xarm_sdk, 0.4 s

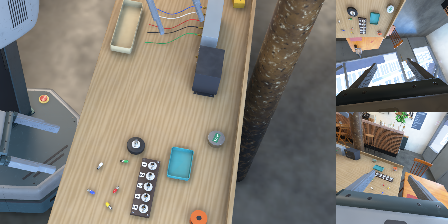R 592 -192 305, 65 64 -40, 73 -68 10, 121. L 583 295 436, 85 -34 -39, 43 89 17, 109. Camera 1249 -571 1632, -33 44 -84, 71 70 8
right.set_servo_cartesian([592.4, -191.9, 304.8, 166.2, -65.8, 59.7])
right.set_gripper_position(803)
left.set_servo_cartesian([583.0, 294.7, 436.4, 156.5, 64.7, 132.6])
left.set_gripper_position(722)

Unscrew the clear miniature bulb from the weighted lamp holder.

right.set_servo_cartesian([587.0, -122.5, 256.2, 171.2, -64.1, 55.1])
right.set_gripper_position(773)
left.set_servo_cartesian([598.3, 234.9, 365.5, 128.5, 27.7, 88.2])
left.set_gripper_position(623)
